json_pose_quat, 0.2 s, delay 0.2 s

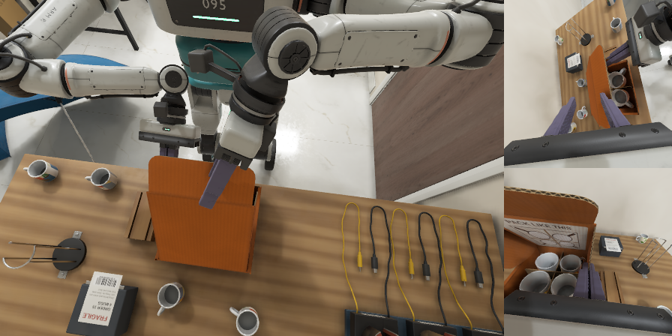R 492 -91 974, 85 -4 -53, -6 -100 -3, 2. L 512 47 1136, 44 -35 -83, -88 2 -48, 59. Base. Camera 629 123 1559, -35 -2 -94, -10 99 2
{"right": {"position": [0.492, -0.091, 0.974], "rotation": [0.004, 0.874, -0.034, 0.484], "gripper": 0.002}, "left": {"position": [0.512, 0.047, 1.136], "rotation": [0.049, -0.637, 0.712, -0.291], "gripper": 0.059}, "base": [0.000, 0.000, 0.000]}

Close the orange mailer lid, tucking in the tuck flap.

{"right": {"position": [0.491, -0.091, 0.975], "rotation": [0.002, 0.878, -0.034, 0.477], "gripper": 0.000}, "left": {"position": [0.503, 0.047, 1.096], "rotation": [0.048, -0.638, 0.713, -0.288], "gripper": 0.060}}
